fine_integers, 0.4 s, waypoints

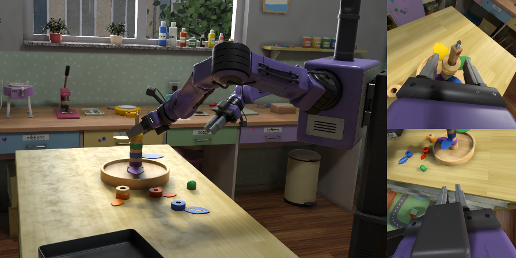R 489 11 142, 29 76 -58, 93 -36 0, 20. L 624 289 160, 82 -2 -57, -2 -100 0, 60. Camera -254 1569 543, 45 -86 -23, -88 -47 6
48925,1106,14164,-19776,-13655,-10299,2008,62363,28935,15991,27717,-242,14538,5957

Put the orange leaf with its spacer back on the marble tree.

48948,1146,14077,-19809,-13565,-10295,2008,58298,30418,16364,27751,-211,14561,5957
